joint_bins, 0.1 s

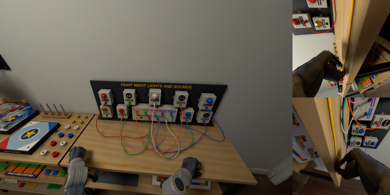R joints 0 -10 -29 107 -67 -80 13, 392 -243 11, 3 -80 -59, 100 -3 8, 0, tips 13 37 124, 16 59 125, 7 44 66, -10 40 59, -21 40 53. L joints 17 -12 6 110 -31 -39 -27, 403 453 11, 6 80 -59, -100 2 -8, 0, tips 13 -36 124, 16 -58 126, 7 -44 68, -10 -40 60, -21 -40 54. Torso joints 544. Base. Camera 120 7 627, 84 7 -54, 8 -100 0

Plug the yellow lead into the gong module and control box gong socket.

127 128 128 135 130 129 120 0 128 128 128 128 128 128 128 128 126 128 128 128 128 129 126 126 129 131 133 139 125 114 0 128 128 128 128 128 128 128 128 128 128 128 128 128 128 128 128 128 128 128
